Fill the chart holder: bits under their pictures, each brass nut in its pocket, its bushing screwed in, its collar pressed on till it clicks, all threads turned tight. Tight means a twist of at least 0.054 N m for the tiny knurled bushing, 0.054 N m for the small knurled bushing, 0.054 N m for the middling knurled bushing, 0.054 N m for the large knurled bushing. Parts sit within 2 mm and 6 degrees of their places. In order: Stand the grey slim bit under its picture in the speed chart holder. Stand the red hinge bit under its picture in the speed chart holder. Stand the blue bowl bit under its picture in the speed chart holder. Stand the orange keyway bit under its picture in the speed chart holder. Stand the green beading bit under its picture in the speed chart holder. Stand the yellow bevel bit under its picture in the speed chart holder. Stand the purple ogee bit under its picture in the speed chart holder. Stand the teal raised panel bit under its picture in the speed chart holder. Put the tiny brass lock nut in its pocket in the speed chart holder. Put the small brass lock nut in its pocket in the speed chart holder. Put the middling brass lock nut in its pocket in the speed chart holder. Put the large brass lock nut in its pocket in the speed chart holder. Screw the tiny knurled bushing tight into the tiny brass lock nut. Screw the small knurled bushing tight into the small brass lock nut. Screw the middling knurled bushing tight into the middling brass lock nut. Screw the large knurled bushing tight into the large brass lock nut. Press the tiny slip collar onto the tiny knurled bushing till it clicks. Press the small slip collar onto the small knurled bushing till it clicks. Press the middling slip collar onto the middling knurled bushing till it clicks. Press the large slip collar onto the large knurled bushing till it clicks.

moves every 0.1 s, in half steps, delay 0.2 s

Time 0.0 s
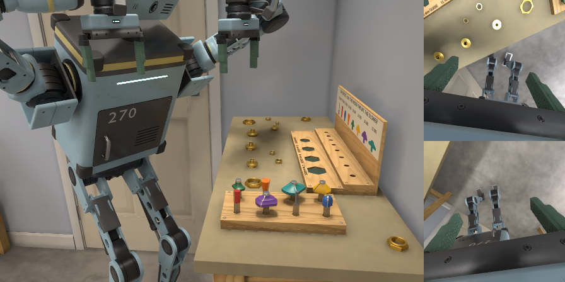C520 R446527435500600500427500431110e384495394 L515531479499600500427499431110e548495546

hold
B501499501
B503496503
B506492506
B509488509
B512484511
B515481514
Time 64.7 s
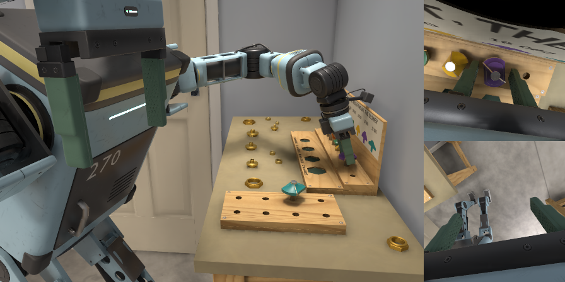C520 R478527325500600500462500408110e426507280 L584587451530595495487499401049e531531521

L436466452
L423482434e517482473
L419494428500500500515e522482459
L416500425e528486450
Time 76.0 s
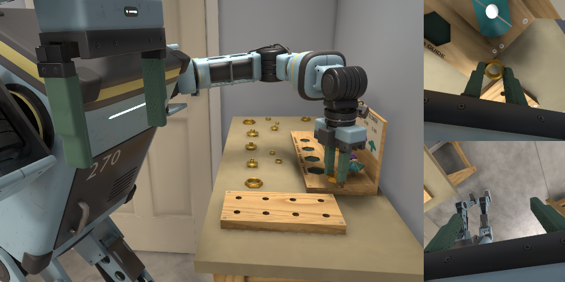C520 R478527325500600500462500408110e426507280 L566587427500600499538499407030e541530500

L496494611
L496498611
L498498610
L502500612e439502569
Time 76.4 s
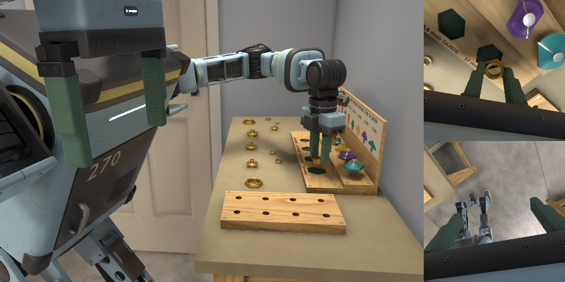C520 R478527325500600500462500408110e426507280 L564586451500600499538499408030e531531521

L508500610
L513502611
L516506609
L521506608
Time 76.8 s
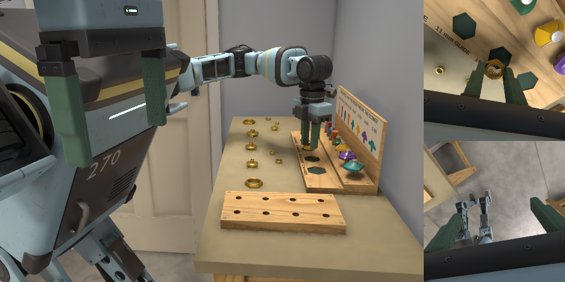C520 R478527325500600500462500408110e426507280 L565585475500600499538499408030e518532536

L524506606
L525506603
L517514579
L509522547
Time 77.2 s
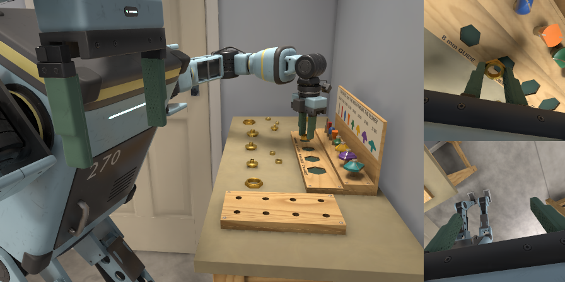C520 R478527325500600500462500408110e426507280 L569587498500600499538499408030e508534544

L505518521
L503508505
hold
hold
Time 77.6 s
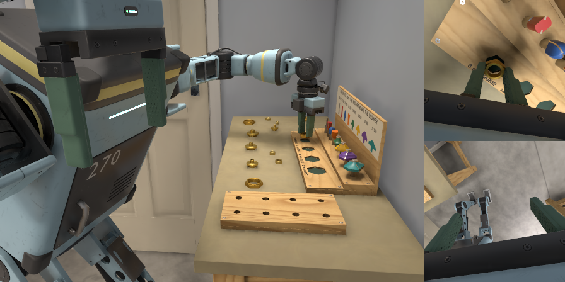C520 R478527325500600500462500408110e426507280 L572590510500600499538499408030e504535546

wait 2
L499502498
L499506498
L500510500
L500510500
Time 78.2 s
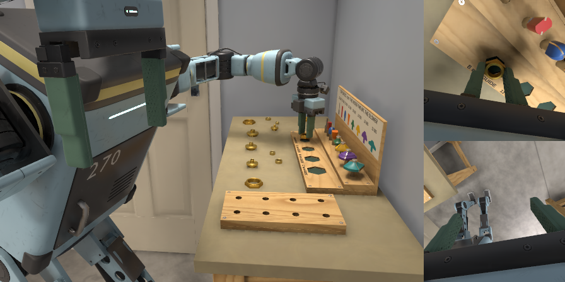C520 R478527325500600500462500408110e426507280 L572591510500600499538499408030e504535546

L500512500
L500512500
L500510500
L500506500
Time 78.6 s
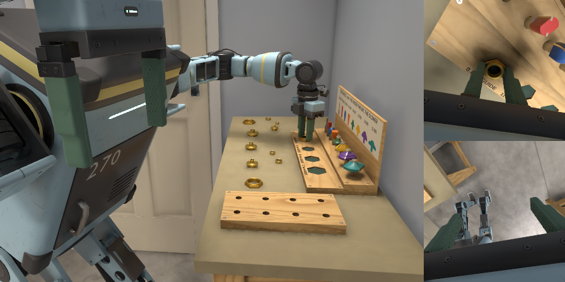C520 R478527325500600500462500408110e426507280 L572593510500600499538499408030e504536546

L500502500500498500510
L500500500500498500508
L500500500500500500500
hold
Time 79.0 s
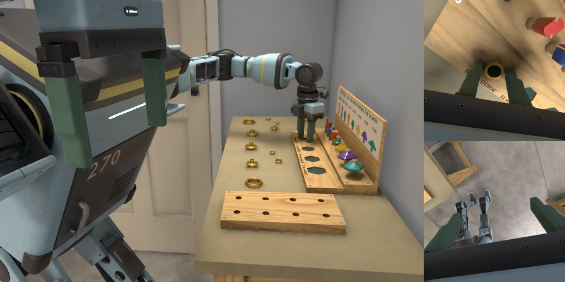C520 R478527325500600500462500408110e426507280 L572595510500600499539499408040e504536546

hold
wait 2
L500476503500502500500
L499448506500506500500
L498422514500516500500
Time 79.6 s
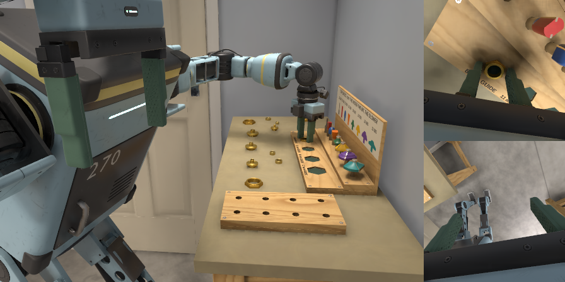C520 R478527325500600500462500408110e426507280 L572594510500600499539499408038e504536546

L496410525500528500511
L493420532500534500500
L493440535500536500500
L494460536500536500500
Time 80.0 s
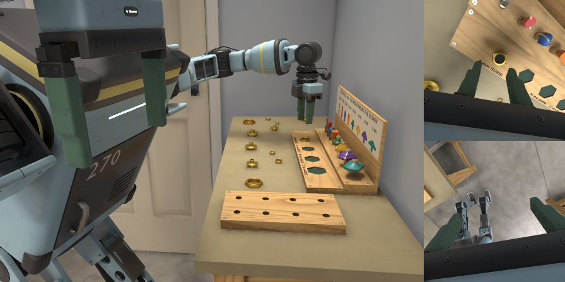C520 R478527325500600500462500408110e426507280 L572577514501600499524499403048e503534547

L494476536501536502500
L494488533501534502500
L494494526500530500500
L496498515500518500500
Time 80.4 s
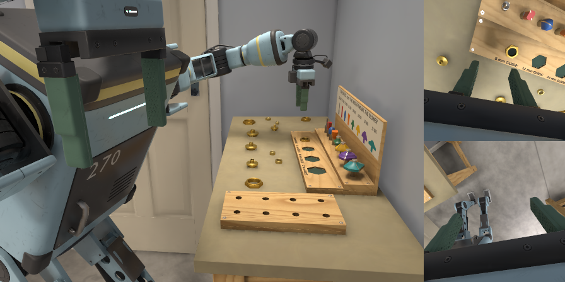C520 R478527325500600500462500408110e426507280 L570570521501600499501499400049e501534548

hold
hold
hold
L500500500
hold
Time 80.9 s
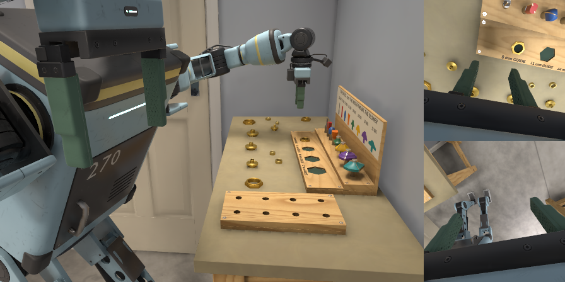C520 R478527325500600500462500408110e426507280 L570569524500600499486499401049e499534549

B499503502
B497509505
B495516508
B493522511
L501502504 B491527514
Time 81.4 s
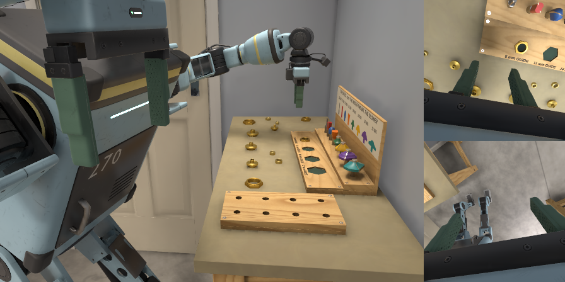C520 R479527328500600500463500407110e427507281 L569569528500600500487500401049e499534551

B490530516
B489533517
B488534517
B488535518
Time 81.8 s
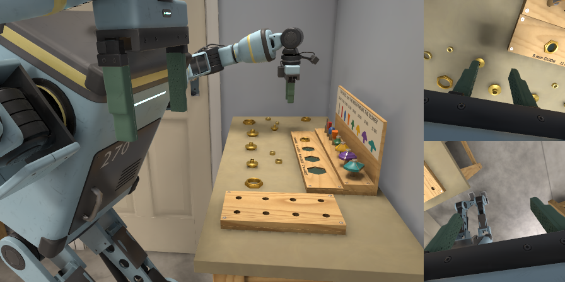C520 R484527343500600500467500406110e433507293 L565569547501600499492499400049e494534565

B488534518
B489531516
B491527514
B493522511
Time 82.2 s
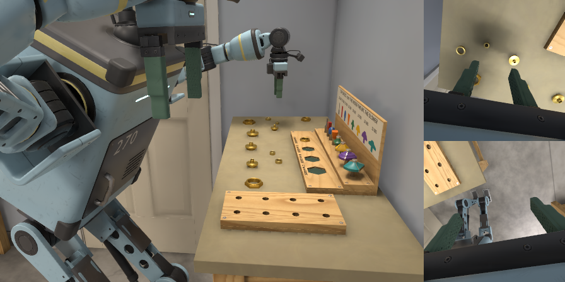C520 R489527363500600500472500404110e441507310 L559569570501600499497499400049e487534585

B495517509
B496511506
hold
hold
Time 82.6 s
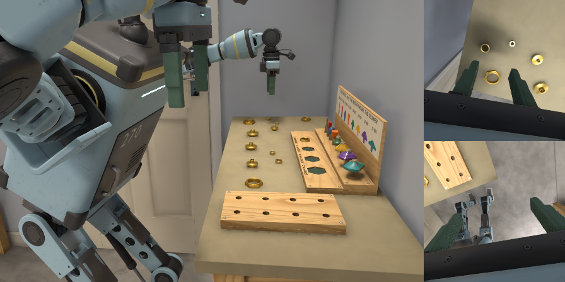C520 R491527374500600499475500403110e446507321 L555569584501600499500499400049e482534598

hold
hold
hold
hold
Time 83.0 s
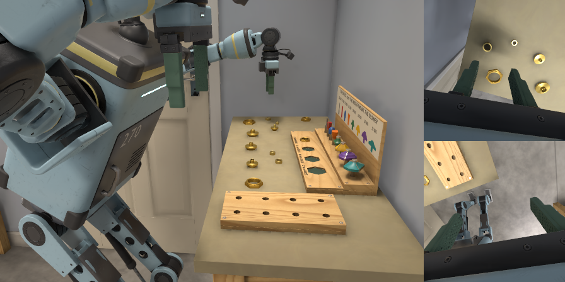C520 R491527374500600500475500403110e446507322 L554569584501600499500499400049e481534599

hold
hold
L523500498
L552502497
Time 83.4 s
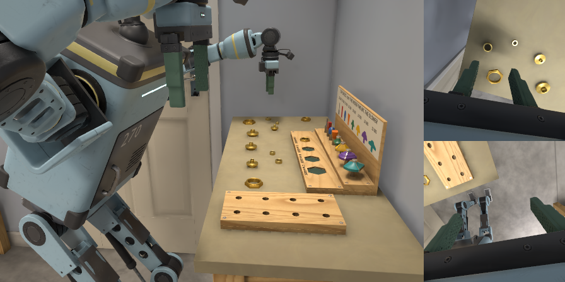C520 R491527375500600500475500403110e446507322 L554569584501600499500499400049e481534599

L581510496
L597518494
L603530493
L600542495
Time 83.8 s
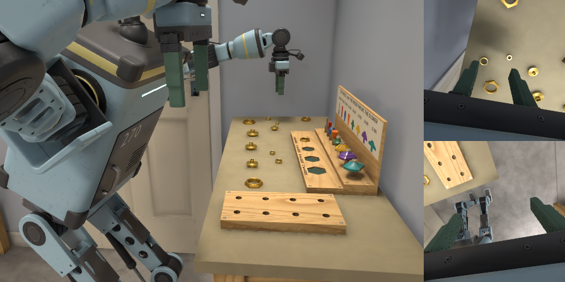C520 R491527375500600500475500403110e446507322 L567570584500600499500499400049e490533595

L591556496
L576566497e568510441
L552560497
L527546500
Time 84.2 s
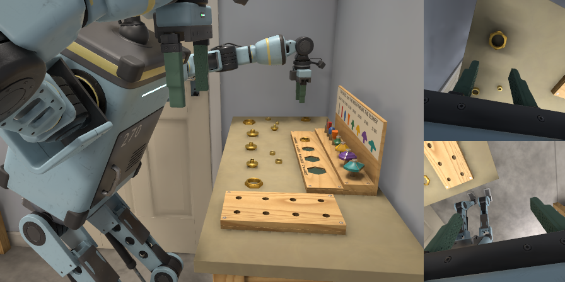C520 R491527375500600500475500403110e446507322 L587580582500600498500498400049e509534583

L510526503
hold
L502500499
hold
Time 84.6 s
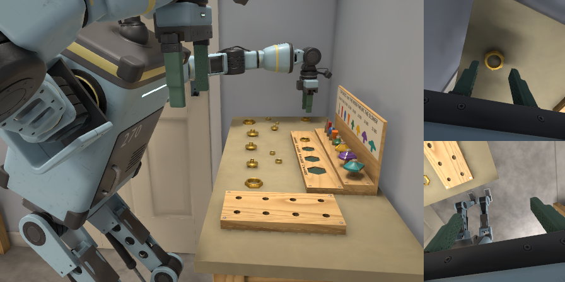C520 R491527375500600500475500403110e446507322 L593589582500600499501499400049e516536576

hold
hold
L498520501500496500500
L498538501500494500500
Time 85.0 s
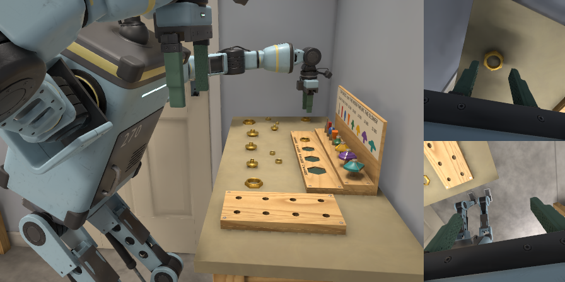C520 R491527375500600500475500403110e446507322 L593589582501600499500499400049e516536576

L500544503500494500500
L501536502
L500522500
hold
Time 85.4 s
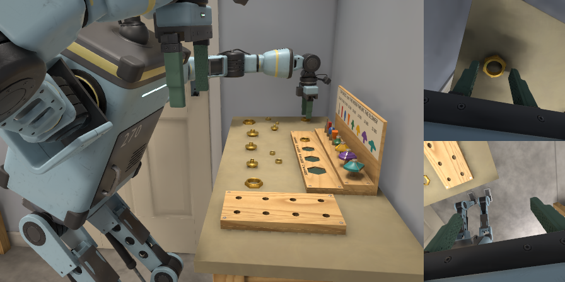C520 R491527375500600500475500403110e446507322 L593596582501600499504499400049e516539576

hold
L497500500500500500460
L498500501500500500460
L500500500500500500460
L500500500500500500490
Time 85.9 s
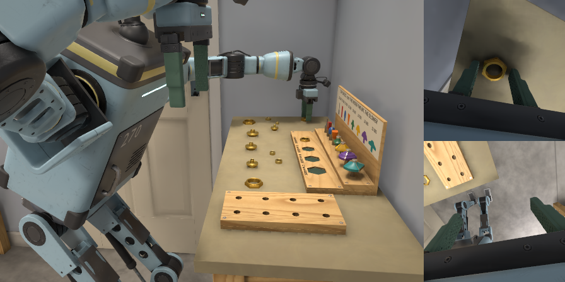C520 R491527375500600500475500403110e446507322 L593598582501600499504499400049e516540576

L500500500500500500490
L500500500500500500490
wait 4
L499482491500498500500
L495466476500496500500
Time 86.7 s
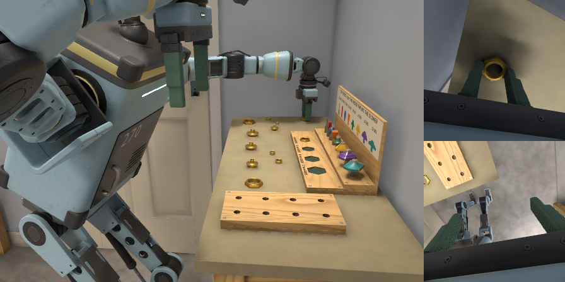C520 R491527375500600500475500403110e446507322 L593598582501600499504499400035e516540576

L488464445500494500500
L479472416500492500500e481486518
L476476401500490500500
L475478400498488501500
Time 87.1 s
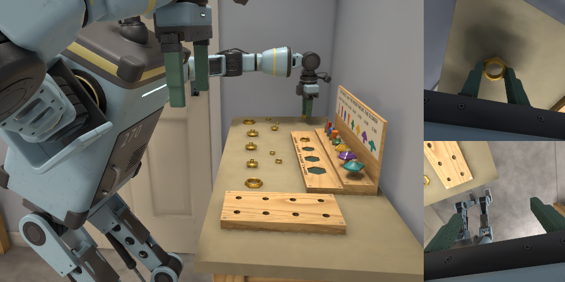C520 R491527375500600500475500403110e446507322 L591592574501600499508499400035e514538578

L477482399498488501500
L475486397500488500500
L475490397500490500500e515494487
L475492397498490501500e520494480
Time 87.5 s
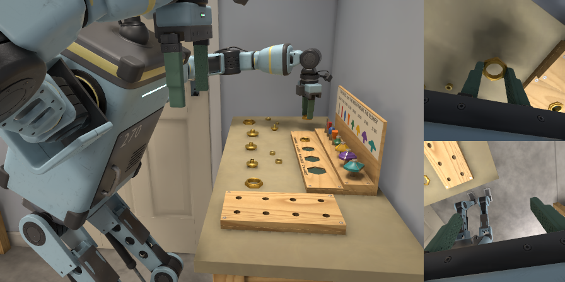C520 R491527375500600500475500403110e446507322 L585587552501600499516499401035e513537580

L477494399498488501500e523498476
L475496397498488501500e525498473
L475500397500488500500
L477500396500490500500
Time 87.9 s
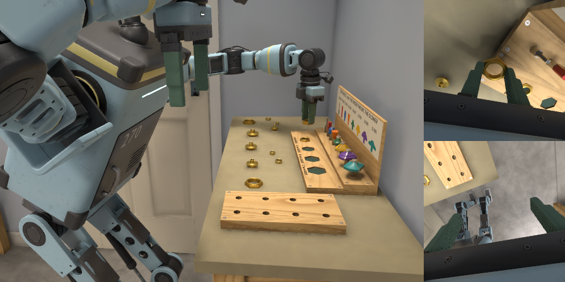C520 R491527375500600500475500403110e446507322 L580586530500600499524499403035e516536576

L475502397500490500500
L477506399500488500500
L478508400498488501500e533500447
L478510408498490501500e528500450
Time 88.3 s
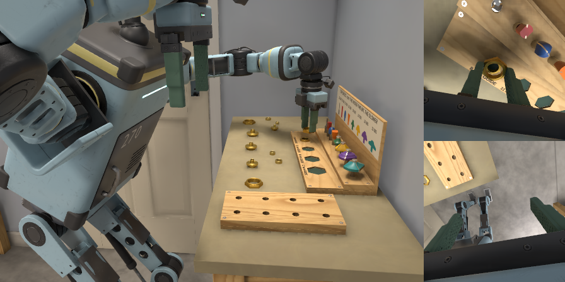C520 R491527375500600500475500403110e446507322 L574586508500600500532500405035e523537567

L484516433499492498500e519504464
L490526463
L498516487
L499506498
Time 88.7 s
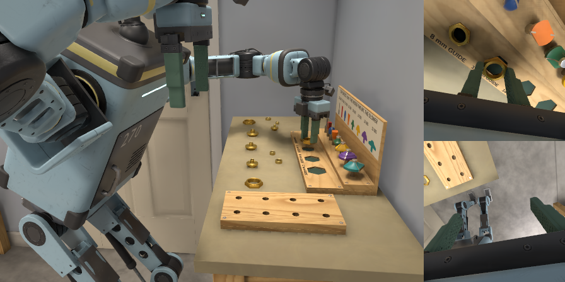C520 R491527375500600500475500403110e446507322 L570589491500600499539499408035e529537557

L500500500
hold
L500500500
L500504500
L500510500
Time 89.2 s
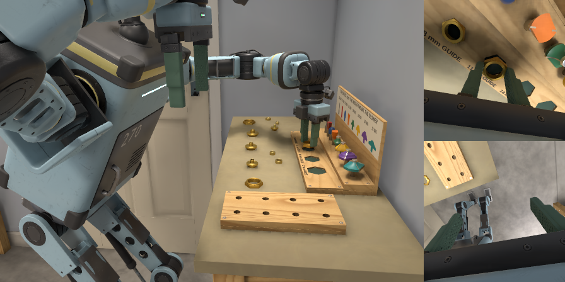C520 R491527375500600500475500403110e446507322 L570591490500600499539499408035e530538556

L500512500
L498512501
L500512500
L500510500
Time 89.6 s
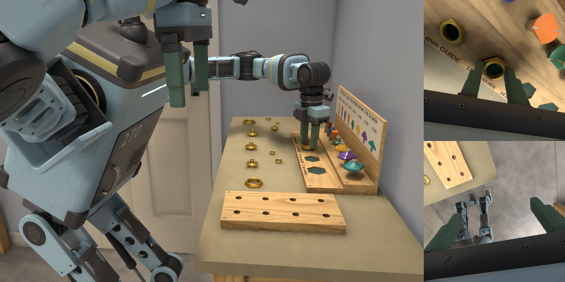C520 R491527375500600500475500403110e446507322 L570592490500600499539499408035e530539556

L500508500
L500504500500500500510
L500502500500500500508
hold
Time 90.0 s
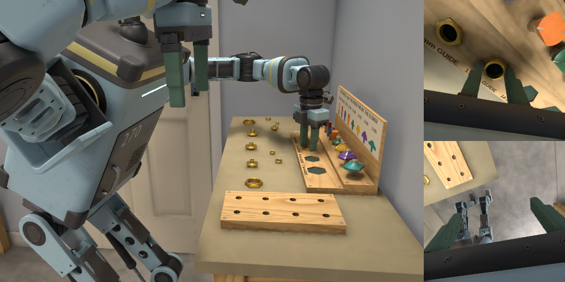C520 R491527375500600500475500403110e446507322 L569594490500600499539499408035e529540556

hold
hold
hold
L497480495
L489462488500502500500
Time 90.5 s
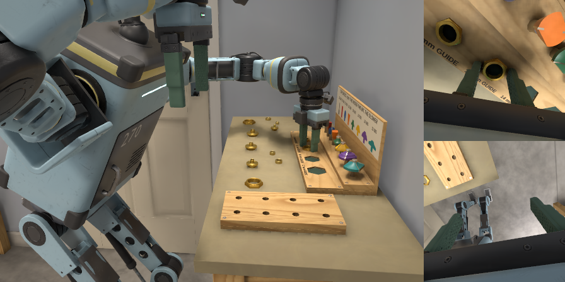C520 R491527375500600500475500403110e446507322 L569595490500600499539499408043e529540556

L467464464500508500500
L444478442500514500511
L433486430501516502500e516490464
L429490425501516502500e516490461
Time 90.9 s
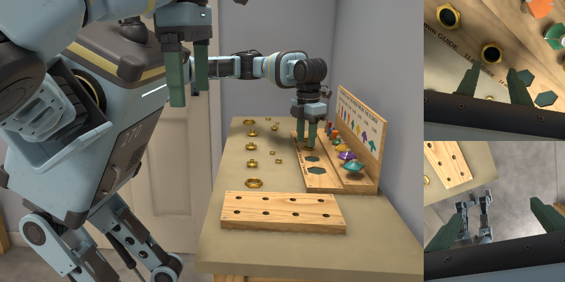C520 R491527375500600500475500403110e446507322 L564589485500600499535499406043e530538555

L429492425500516500500e518494453
L430494427500516500500e517498448
L429496425498518501500e517498441
L429496425498518501500
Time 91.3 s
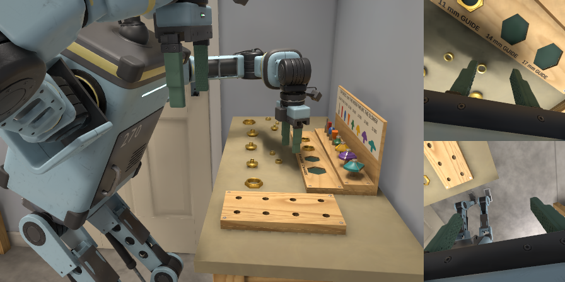C520 R491527375500600500475500403110e446507322 L549587470500600500523500403054e534537546

L430498427500516500500
L430498427500516500500
L430500427500516500500
L437502432498516501500
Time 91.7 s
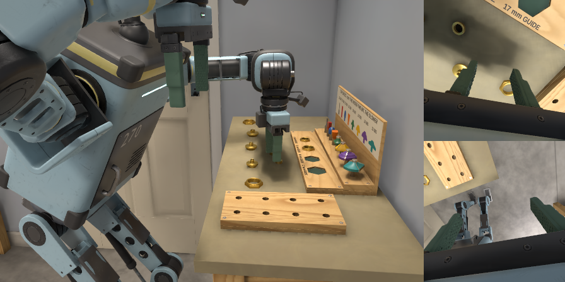C520 R491527375500600500475500403110e446507322 L534586454500600500511500401054e537536533

L453512452498512501500
L474520474e499504471
L491516491500502500500
hold
